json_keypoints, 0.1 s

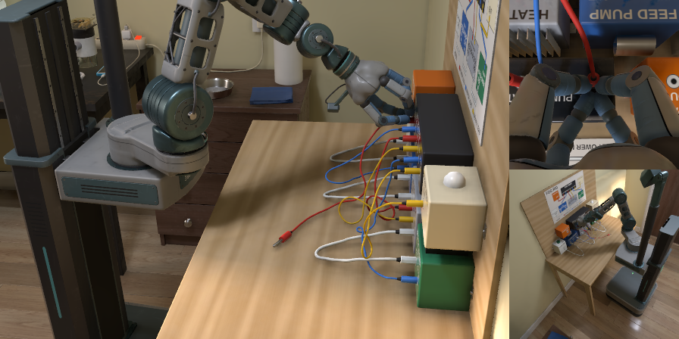R 646 141 984, 78 8 -62, 37 74 56, 6, tips 0 -17 153, 14 0 154, 0 9 150, -8 0 150. Base. Camera 676 -1212 1551, -24 85 -47, 97 25 -5
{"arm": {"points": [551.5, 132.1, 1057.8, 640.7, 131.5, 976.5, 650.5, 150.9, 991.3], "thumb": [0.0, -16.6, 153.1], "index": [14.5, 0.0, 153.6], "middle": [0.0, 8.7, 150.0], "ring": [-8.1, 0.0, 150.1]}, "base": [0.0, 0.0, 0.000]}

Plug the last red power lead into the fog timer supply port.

{"arm": {"points": [547.7, 131.1, 1057.2, 638.4, 130.2, 977.6, 647.9, 149.2, 992.4], "thumb": [0.0, -18.6, 154.6], "index": [15.0, 0.0, 153.1], "middle": [0.0, 15.3, 153.5], "ring": [-15.7, 0.0, 154.1]}}
